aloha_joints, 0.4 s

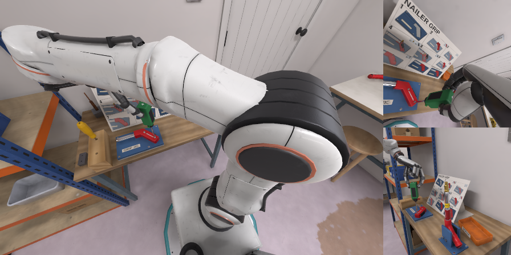R joints -48 -3 98 -77 113 32, 439 206 252, -15 -30 -94, 90 -44 0, 36, tips 21 38 177, 33 95 178, 8 95 178, -14 60 79, -31 59 72. Torso joints 315. Base. Camera 13 135 615, 59 -18 -78, -29 -96 0
[-0.842, -0.051, 1.702, -1.352, 1.964, 0.554, 0.26, 0.021, 0.038, 0.177, 0.033, 0.095, 0.178, 0.008, 0.095, 0.178, -0.014, 0.060, 0.079, -0.031, 0.059, 0.072, 0.315, 0.000, 0.000, 0.000]

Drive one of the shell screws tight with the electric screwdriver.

[-0.842, -0.052, 1.714, -1.345, 1.950, 0.568, 0.15, 0.024, 0.072, 0.166, 0.031, 0.077, 0.173, 0.008, 0.080, 0.172, -0.014, 0.061, 0.079, -0.030, 0.059, 0.072, 0.315, 0.000, 0.000, 0.000]
